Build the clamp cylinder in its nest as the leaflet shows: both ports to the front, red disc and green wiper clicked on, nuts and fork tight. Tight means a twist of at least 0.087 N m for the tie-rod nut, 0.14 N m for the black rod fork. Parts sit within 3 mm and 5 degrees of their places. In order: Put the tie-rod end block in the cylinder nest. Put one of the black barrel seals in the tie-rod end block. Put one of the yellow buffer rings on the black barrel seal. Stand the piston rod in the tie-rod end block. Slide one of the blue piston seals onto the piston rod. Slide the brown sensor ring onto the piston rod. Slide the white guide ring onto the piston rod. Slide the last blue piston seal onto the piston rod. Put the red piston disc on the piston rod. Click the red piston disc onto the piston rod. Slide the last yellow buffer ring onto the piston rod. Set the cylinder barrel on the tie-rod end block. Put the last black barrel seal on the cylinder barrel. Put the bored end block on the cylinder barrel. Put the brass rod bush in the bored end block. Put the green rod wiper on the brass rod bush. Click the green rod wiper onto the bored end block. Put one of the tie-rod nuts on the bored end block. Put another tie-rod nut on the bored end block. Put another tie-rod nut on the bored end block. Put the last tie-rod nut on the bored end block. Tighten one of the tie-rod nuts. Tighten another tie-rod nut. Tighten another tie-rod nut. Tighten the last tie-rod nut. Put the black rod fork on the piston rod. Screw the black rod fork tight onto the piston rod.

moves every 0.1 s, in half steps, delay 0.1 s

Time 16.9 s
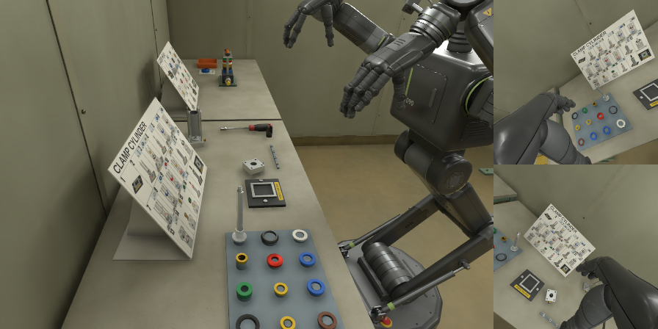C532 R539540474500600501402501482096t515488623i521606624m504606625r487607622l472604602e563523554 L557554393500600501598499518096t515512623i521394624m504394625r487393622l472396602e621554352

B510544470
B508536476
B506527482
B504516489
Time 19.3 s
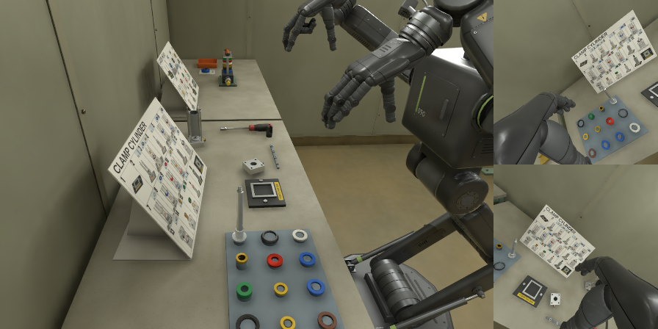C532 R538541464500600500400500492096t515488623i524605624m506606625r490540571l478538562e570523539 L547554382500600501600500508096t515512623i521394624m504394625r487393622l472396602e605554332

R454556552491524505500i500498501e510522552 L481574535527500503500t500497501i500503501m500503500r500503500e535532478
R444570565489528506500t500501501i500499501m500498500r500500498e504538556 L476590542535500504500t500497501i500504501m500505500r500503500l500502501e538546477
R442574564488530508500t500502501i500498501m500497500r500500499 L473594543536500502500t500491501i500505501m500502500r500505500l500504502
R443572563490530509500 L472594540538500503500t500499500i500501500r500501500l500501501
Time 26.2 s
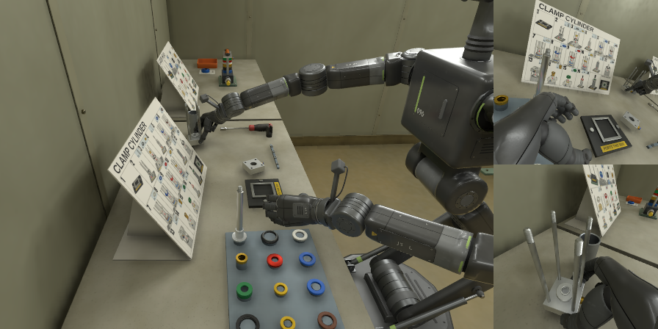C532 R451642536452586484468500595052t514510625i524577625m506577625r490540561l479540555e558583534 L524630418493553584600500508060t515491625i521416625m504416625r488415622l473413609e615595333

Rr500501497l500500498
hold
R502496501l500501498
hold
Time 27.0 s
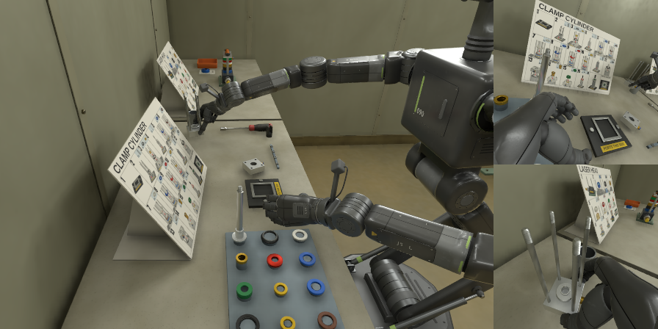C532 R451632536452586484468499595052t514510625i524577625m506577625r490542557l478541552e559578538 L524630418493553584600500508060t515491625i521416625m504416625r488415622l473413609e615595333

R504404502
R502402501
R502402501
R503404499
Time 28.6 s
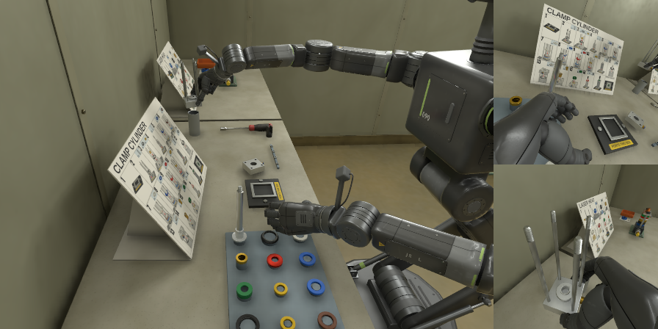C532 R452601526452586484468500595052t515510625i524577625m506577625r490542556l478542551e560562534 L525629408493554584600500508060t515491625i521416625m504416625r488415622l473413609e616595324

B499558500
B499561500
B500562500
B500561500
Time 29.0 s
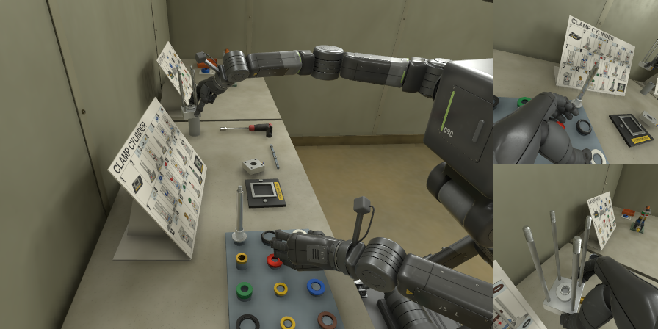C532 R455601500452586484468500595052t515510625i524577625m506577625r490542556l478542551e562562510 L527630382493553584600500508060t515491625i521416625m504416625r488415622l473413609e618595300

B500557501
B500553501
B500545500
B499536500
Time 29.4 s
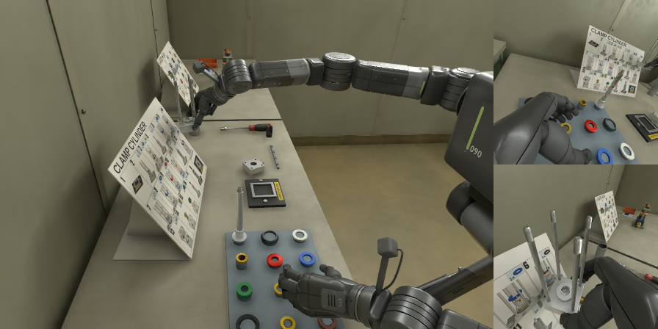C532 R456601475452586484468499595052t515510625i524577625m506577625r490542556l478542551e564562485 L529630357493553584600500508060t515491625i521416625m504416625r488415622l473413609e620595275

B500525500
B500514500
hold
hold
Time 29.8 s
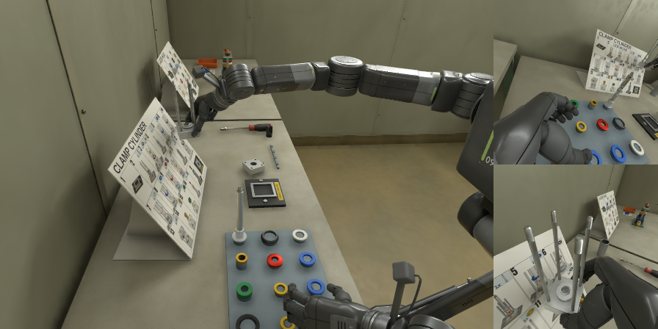C532 R457601466452586485468499595052t515510625i524577625m506577625r490542556l478542551e565562474 L530630348493553584600500508060t515491625i521416625m504416625r488415622l473413609e621595264

hold
hold
hold
hold
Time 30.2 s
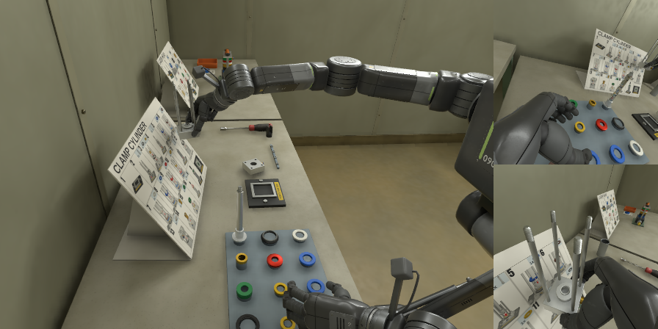C532 R457601467452586484468500595052t515510625i524577625m506577625r490542556l478542551e565562474 L530629349493553584600500508060t515491625i521416625m504416625r488415622l473413609e621595264

hold
hold
R540518493499504502500 L497498547
R576540485499508502500 L494498591
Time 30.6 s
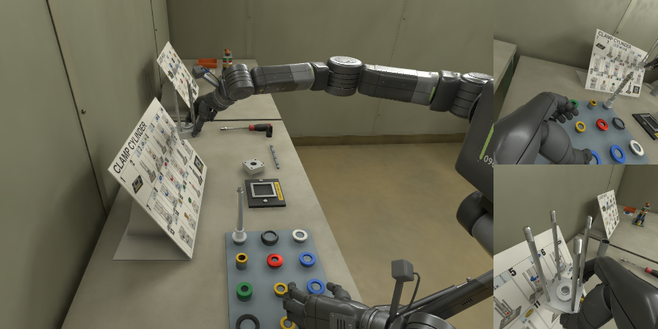C532 R458601467452586484468500595052t515510625i524577625m506577625r490542556l478542551e565562474 L530630349493553584600500508060t515491625i521416625m504416625r488415622l473413609e621595264

R597556483499512502500 L493498619
R597554483498512504500t503538491i498478495r500501500 L491498618
R596554478498512504500 L491498613
R595554477497510501500 L490498611
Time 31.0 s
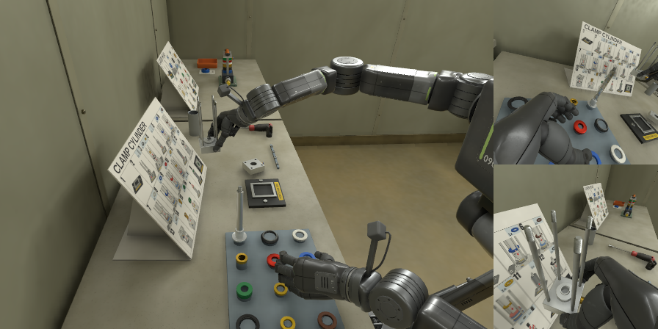C532 R476613463449585488476499597052t515510625i524577625m506577625r490543556l478542551e571565487 L528630372494553584600500508060t515491625i521416625m504415625r488415622l473413609e612607275

R595554477497512501500 L491498612
R596554478499512502500 L491500613e457542595
R596554478499512502500 L493500614e459534596
R596554478499512502500 L491498613e462528599
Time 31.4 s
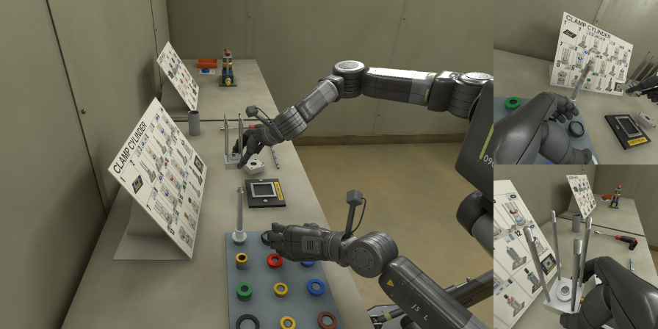C532 R495624459447584491483500599052t515510625i524577625m506577625r490543556l478542551e576570494 L525630394493553584600499508060t515491625i521416625m504415625r488415622l473413609e603618293

R594554479499512502500 L491498612e468524601
R587554480499510502500 L493498603e474516596
R564556484 L498498566e484508563
R535554489500504500500
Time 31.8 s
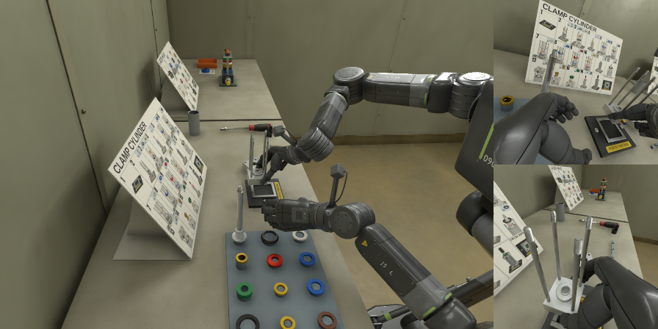C532 R512636455445583494490501600052t515510625i524577625m506577625r490543556l478542551e579576497 L523630417494553584600500508060t515491625i521416625m504415625r488415622l473413609e596622313

R514532493 L501498498
R506510496
hold
hold
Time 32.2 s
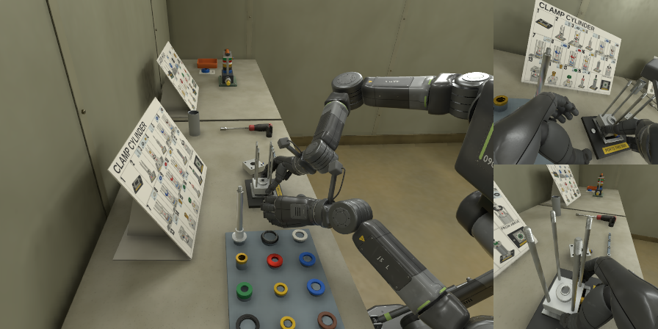C532 R515642454445584495492500600052t515510625i524577625m506577625r490543556l478542551e579580496 L523630418493553584600500508060t515491625i521416625m504415625r488415622l473413609e596622316

hold
hold
hold
R502494496 L501498494
hold
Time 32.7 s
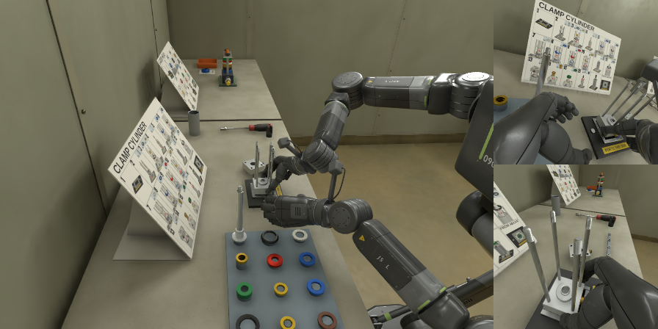C532 R515642455446584495492501600052t515510625i524577625m506577625r490543556l478542551e579580496 L523631418493553584600500508060t515491625i521416625m504415625r488415622l473413609e596622316

hold
R501494498
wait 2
R506496501
R509496504500500500500
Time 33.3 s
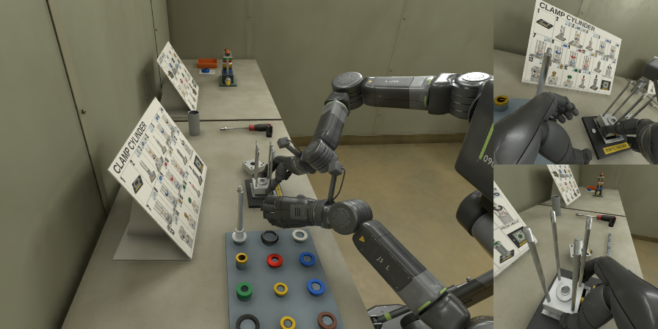C532 R515642454446584495492501600052t515510625i524577625m506577625r490543556l478542551e579580496 L523631417493553584600500508060t515491625i521416625m504415625r488415622l473413609e596622316

R509496504
hold
hold
hold
R503498499501500498500
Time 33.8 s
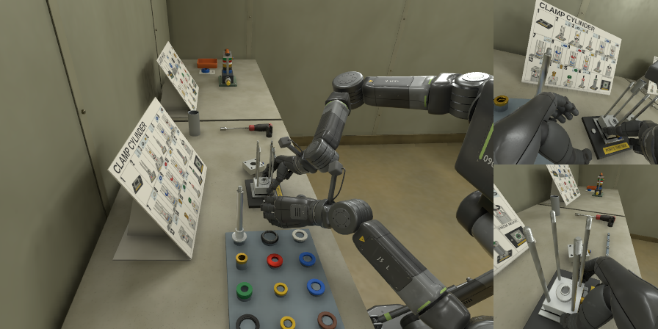C532 R516642455446584495492501600052t515510625i524577625m506577625r490543556l478542551e580580496 L523631417493553584600500508060t515491625i521416625m504415625r488415622l473413609e596622316

R503500499
R503502497
R503502497
R503504499
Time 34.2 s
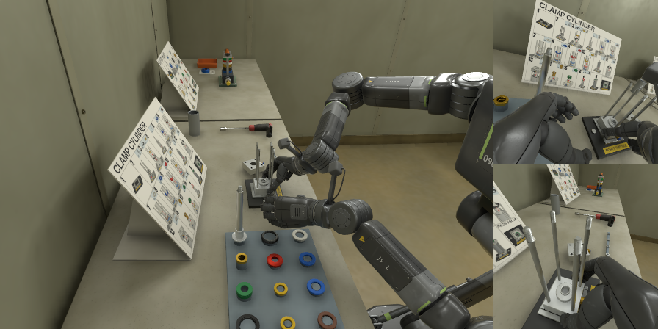C532 R516643455447584495492500600052t515510625i524577625m506577625r490543556l478542551e580580496 L523631417493553584600500508060t515491625i521416625m504415625r488415622l473413609e596622316

R501506498
hold
R502506496500498500500
hold
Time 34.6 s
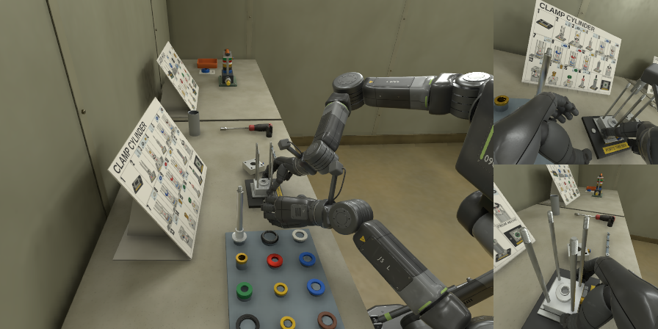C532 R516643455446584496492500600052t515510624i524576625m506576624r490543556l478542551e580581496 L523631417493553584600500508060t515491625i521416625m504415625r488415622l473413609e596622316

hold
R501498498
R501494498
R501488498t505539491m500483496
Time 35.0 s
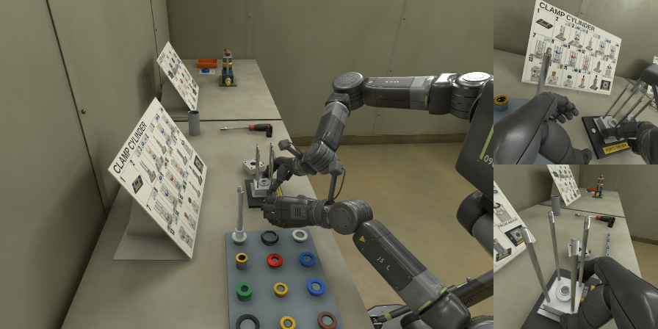C532 R516643455447584496491499600052t515510624i524576625m506576625r490543556l478542551e579581496 L523631417493553584600500508060t515491625i521416625m504415625r488415622l473413609e595622316

R503484497 L503496497
hold
hold
hold
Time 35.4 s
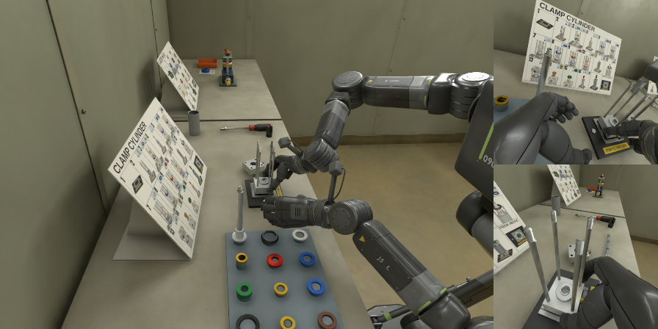C532 R516642455447584495491500600052t515510625i524576625m507577625r490543556l478542551e580580496 L523630417493553584600500508060t515491625i521416625m504415625r488415622l473413609e596622316

hold
R502498501499502502500
R502502501
R503502499
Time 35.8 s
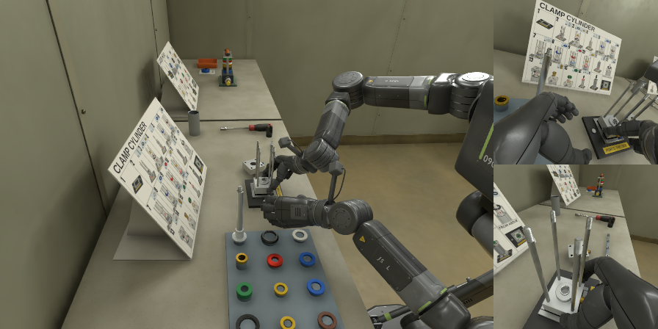C532 R516642455446584495492500600052t515510625i524576625m507577625r490543556l478542551e580580496 L523630417493553584600500508060t515491625i521416625m504415625r488415622l473413609e596622316

R503502497500500500500
hold
R503498499
R502498501
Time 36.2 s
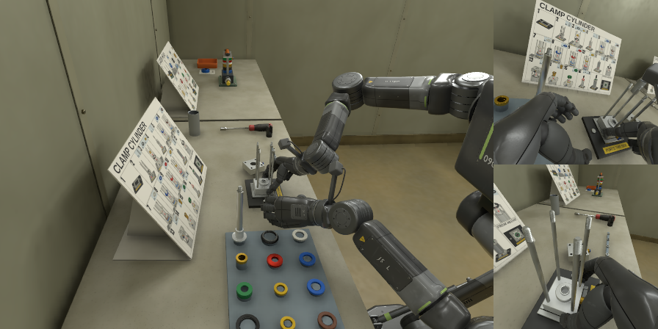C532 R516643455446584495492500600052t515510625i524576625m507577625r490543556l478542551e580580496 L523630417493553584600500508060t515491625i521416625m504415625r488415622l473413609e596622316

hold
R500498500
R499498497
R502500496
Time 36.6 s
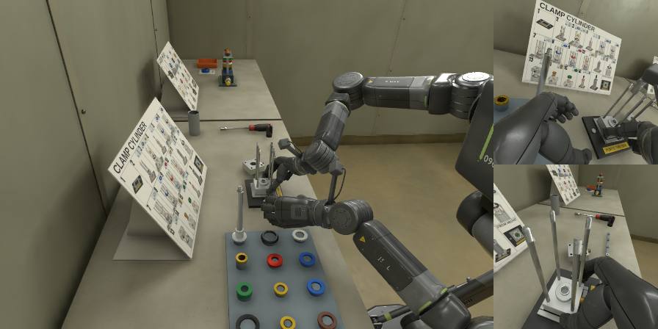C532 R516643456446584496492500600052t516510625i524576625m507576625r490543556l478542551e580580496 L523630417493553584600500508060t515491625i521416625m504415625r488415622l473413609e596622316

hold
R503502499
R503504499
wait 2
R501498498
R501492498
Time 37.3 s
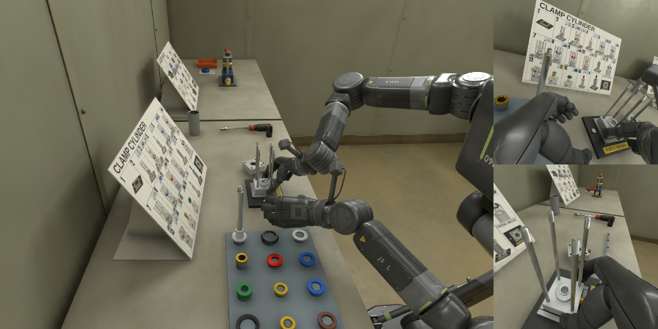C532 R516644456446584496492500600052t516510625i524576625m508576625r490543556l478542551e580581496 L523630417493553584600500508060t515491625i521416625m504415625r488415622l473413609e596622316

R501488498
R503484499
R503484497
hold
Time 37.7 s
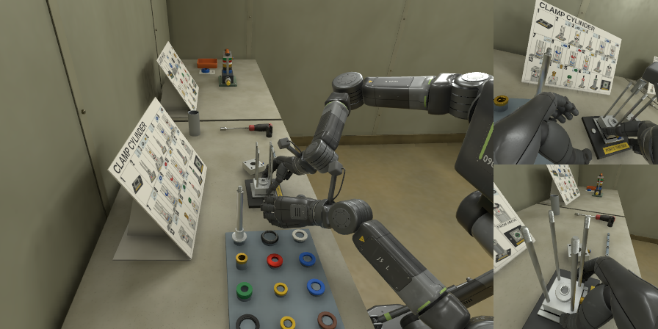C532 R516643456446584495492500600052t516510625i524576625m507577625r490543556l478542551e580580496 L523631417493553584600500508060t515491625i521416625m504415625r488415622l473413609e596622316

Rt505539491m498483495
hold
hold
R503500499
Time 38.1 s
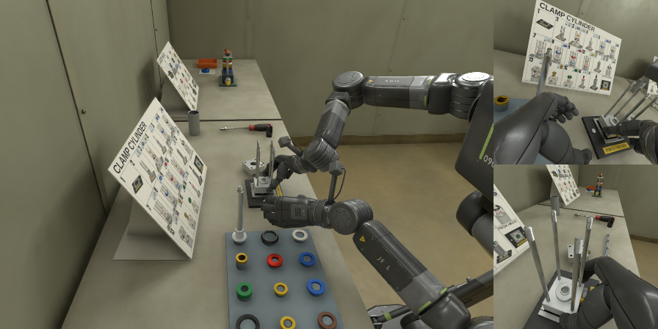C532 R516642455446584495492500600052t516510625i524576625m506576625r490543556l478542551e580580496 L523630417493553584600500508060t515491625i521416625m504415625r488415622l473413609e596622316

R503504499
R503504497
R503502497500498500500
hold
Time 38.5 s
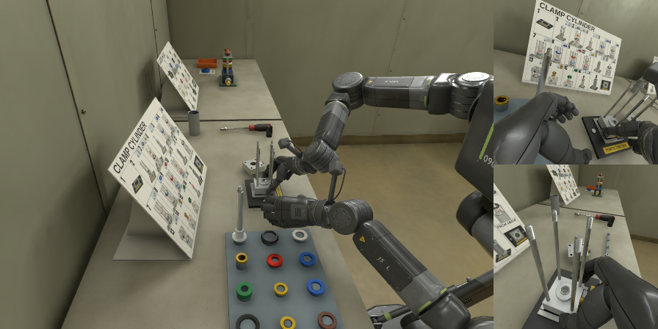C532 R516643455446584495492500600052t517510625i524576625m506576625r490543556l478542551e580580496 L523630417493553584600500508060t515491625i521416625m504415625r488415622l473413609e596622316

R504500500
R502500501
R500500500
hold
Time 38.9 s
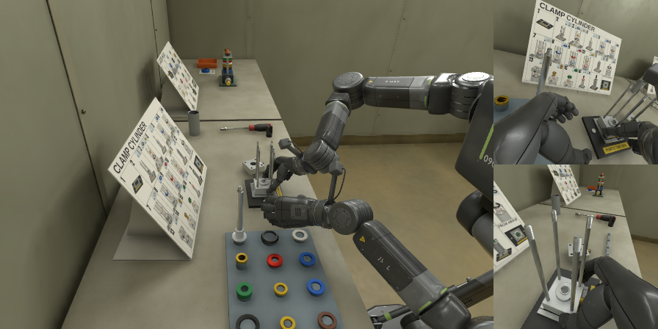C532 R516643455446584495491500600052t517510625i524576625m506576625r490543556l478542551e580580496 L523630417493553584600500508060t515491625i521416625m504415625r488415622l473413609e596622316

R499500497t502539491
R501502498
hold
R503504499
R503506499
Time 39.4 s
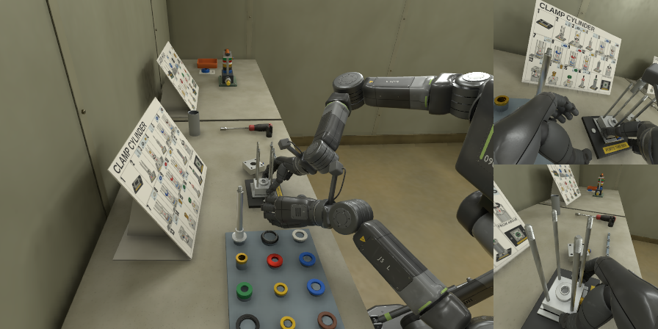C532 R516643455446584495491500600052t517510625i524576625m506576625r490543556l478542551e580580496 L523630417493553584600500508060t515491625i521416625m504415625r488415622l473413609e596622316

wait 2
R501500498
R501496498
R501490498
R503486499
R503486499t501539491
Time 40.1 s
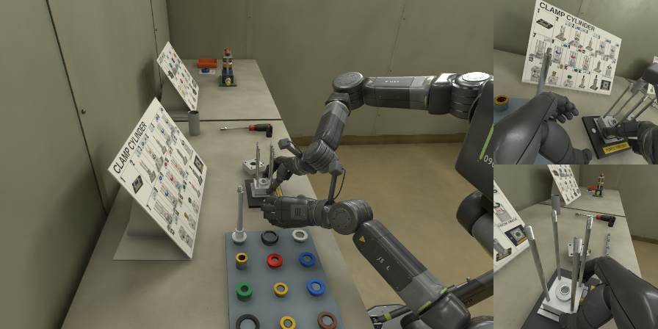C532 R516643455447585495491500600052t516510625i524576625m506576625r490543556l478542551e580580496 L523631417493553584600500508060t515491625i521416625m504415625r488415622l473413609e596622316

hold
hold
hold
R501498498
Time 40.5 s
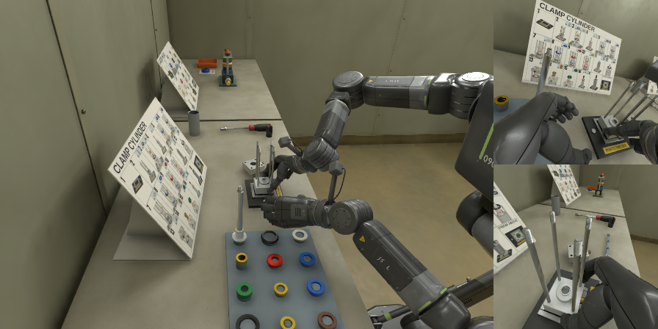C532 R516642455447584495491500600052t514510624i524576625m506577625r490543556l478542551e580580497 L523630417493553584600500508060t515491625i521416625m504415625r488415622l473413609e596622316

R501502498501500503500
R503504497
R503502497t505539491m500483495
hold
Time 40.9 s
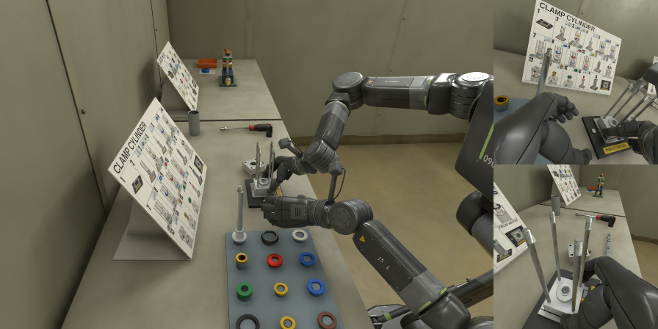C532 R516643455446584495491500600052t514510624i524576625m506577625r490543556l478542551e580580496 L523630417493553584600500508060t515491625i521416625m504415625r488415622l473413609e596622316

R503500499
hold
R500500500
hold
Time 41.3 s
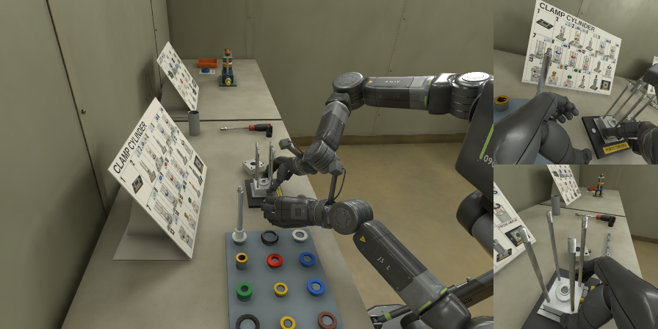C532 R516643455446584495491500600052t515510625i524576625m507577625r490543556l478542551e580581496 L523630417493553584600500508060t515491625i521416625m504415625r488415622l473413609e596622316

R499500497
hold
R501502498
R503504499
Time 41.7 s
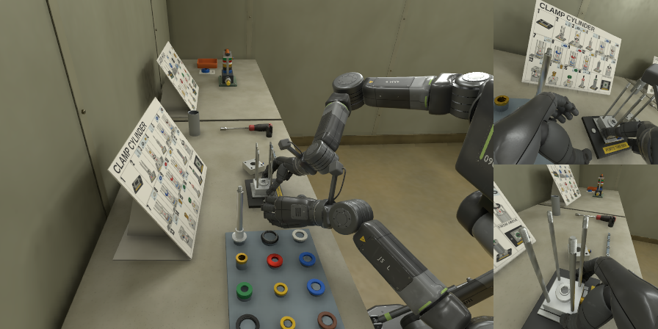C532 R516643455446584496491500600052t515510625i524576625m507576625r490543556l478542551e580581496 L523630417493553584600500508060t515491625i521416625m504415625r488415622l473413609e596622316

hold
R503504499
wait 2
R503500499
R503494499
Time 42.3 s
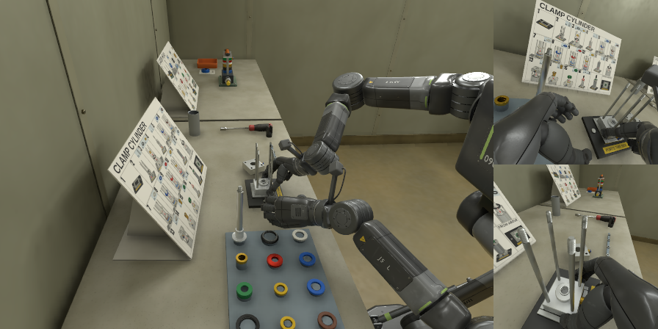C532 R516644455446584496491499600052t515510625i524576625m507576625r490543556l478542551e580581496 L523630417493553584600500508060t515491625i521416625m504415625r488415622l473413609e596622316

R501488498
R501484498
hold
R503490497
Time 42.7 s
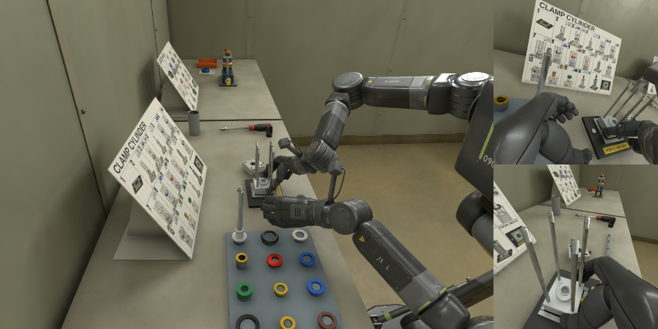C532 R516642455446584495491500600052t515510625i524576625m506577625r490543556l478542551e580580496 L523631417493553584600500508060t515491625i521416625m504415625r488415622l473413609e596622316

hold
hold
hold
R503498499499502502500
R504500500
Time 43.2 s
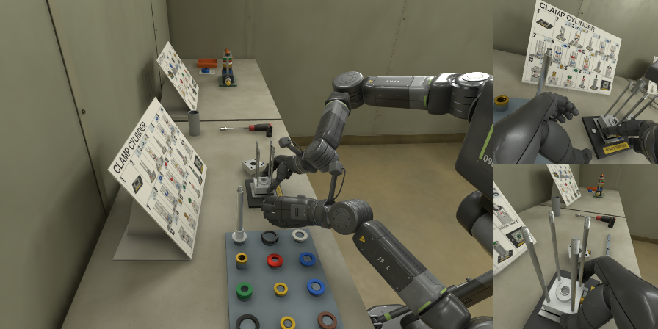C532 R516642455446584495491500600052t515510625i524576625m506577625r490543556l478542551e580580497 L523630417493553584600500508060t515491625i521416625m504415625r488415622l473413609e596622316

R503502497
R503502497
R503502499
R503500499
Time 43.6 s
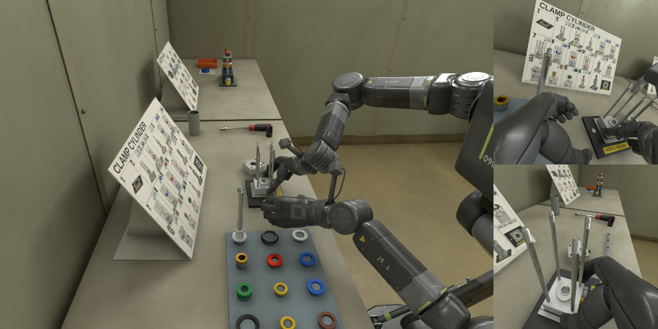C532 R516643455445584495492500600052t515510625i524576625m506577625r490543556l478542551e580581496 L523630417493553584600500508060t515491625i521416625m504415625r488415622l473413609e596622316

R503502499
hold
hold
hold
R501504498t504530495i498483496m499488497
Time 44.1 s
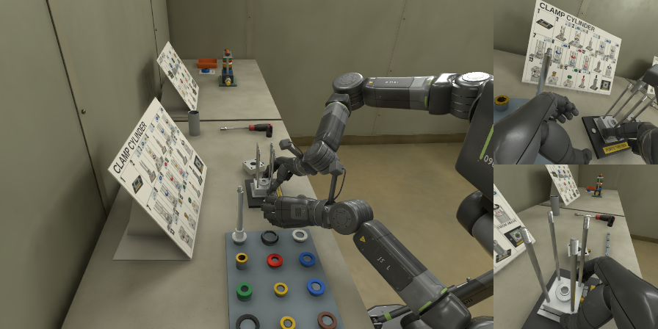C532 R516643455445584496492500600052t515510625i524576625m507576625r490543556l478542551e580581496 L523630417493553584600500508060t515491625i521416625m504415625r488415622l473413609e596622316

Rt501510499i499494499m500496499
Rt500499500i500501500m500501500
Rt500499500i500502500
Rt500499500i500503500m500503501
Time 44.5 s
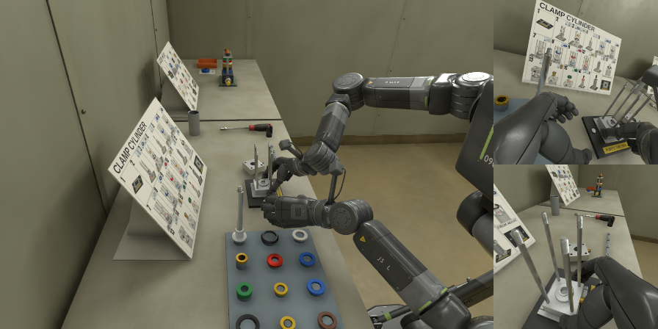C532 R516644455445584496492500600055t515507624i524577625m507577624r490543556l478542551e580581496 L523630417493553584600500508060t515491625i521416625m504415625r488415622l473413609e596622316

Rt500499500i500503500m500503501
Rt500497500i500506500m500507501r500499501l500499501
Ri500507500m499511502r500500503
Rt500499500m499512502r500499504l501498505
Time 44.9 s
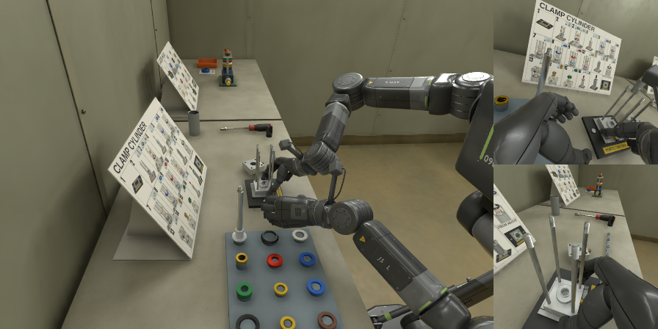C532 R516644455445583496492500600061t515505624i524582625m507579624r490542556l478541551e580581496 L523630417493553584600500508060t515491625i521416625m504415625r488415622l473413609e596622316

R503502499t500502500m498512502r500500505l501499504
Rt500503500m498510501r500498506l501498504
Rm500499500r500500503l500499505
Rm501496499r500500502
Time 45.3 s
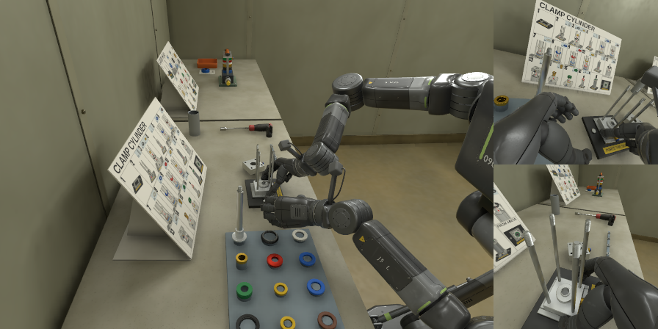C532 R516644455445584495492500600068t515506624i524586625m506592626r490541563l479539556e580581496 L523631417493553584600500508060t515491625i521416625m504415625r488415622l473413609e596622316

Rm501495500r500500502
hold
hold
R501494498t500495500i500506500m500505500r500499501
R501490498
